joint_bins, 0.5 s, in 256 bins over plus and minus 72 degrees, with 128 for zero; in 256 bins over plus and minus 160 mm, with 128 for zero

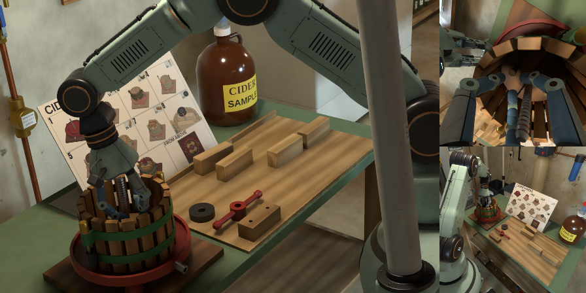R joints -34 37 80 -1 71 36, 410 301 150, -25 -9 -96, 97 -4 -25, 29, tips 0 -22 147, 19 11 146, -20 11 147. Torso joints 270. Base. Camera -475 1050 865, 58 -67 -46, -78 -62 -8

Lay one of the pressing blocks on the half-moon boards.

128 117 121 128 146 128 55 128 125 128 130 129 128 126 130 128 128 128 128 128
